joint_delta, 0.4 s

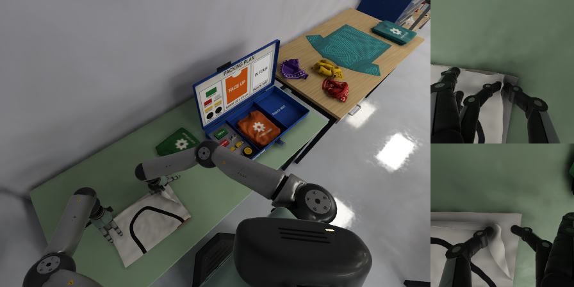R joints 87 -11 -124 52 -63 13 -116, 595 40 26, 5 -6 -100, 7 -100 6, 28, tips 0 -24 145, 23 100 131, 0 22 146, -23 102 130. L joints 90 28 -126 64 -65 11 -52, 607 337 24, -7 14 -99, 100 1 -7, 0, tips 0 10 146, 23 -78 145, 0 -7 148, -23 -77 145. Torso joints 775. Base. Camera 163 70 1053, 38 -36 -85, -66 -75 3

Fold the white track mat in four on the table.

R513511508520494499504511t500494500i500503497m500506500r500501499 Lt500481491i500500500m500529483r500500500 B500500500
